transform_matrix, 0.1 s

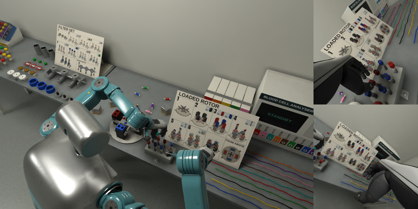R 399 -371 311, 0 0 -100, 100 0 0, 51, tips 15 14 124, 21 79 125, 4 80 125. L 481 -79 129, 0 -1 -100, -98 20 0, 21, tips 15 -29 124, 21 -65 125, 4 -65 125. Base. Camera 2 -539 1092, 48 48 -74, 70 -71 0
right matrix: 0.002 1.000 0.001 0.399 1.000 -0.002 -0.002 -0.371 -0.002 0.001 -1.000 0.311; gripper: 0.051; thumb: 0.015 0.014 0.124; index: 0.021 0.079 0.125; middle: 0.004 0.080 0.125
left matrix: -0.205 -0.979 0.000 0.481 -0.979 0.205 -0.009 -0.079 0.009 -0.002 -1.000 0.129; gripper: 0.021; thumb: 0.015 -0.029 0.124; index: 0.021 -0.065 0.125; middle: 0.004 -0.065 0.125
base: 0.000 0.000 0.000

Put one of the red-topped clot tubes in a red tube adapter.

right index: 0.022 0.080 0.125; middle: 0.004 0.081 0.125
left matrix: -0.204 -0.979 0.000 0.481 -0.979 0.204 -0.009 -0.078 0.009 -0.002 -1.000 0.110; thumb: 0.015 -0.030 0.124; index: 0.021 -0.064 0.125; middle: 0.004 -0.064 0.126
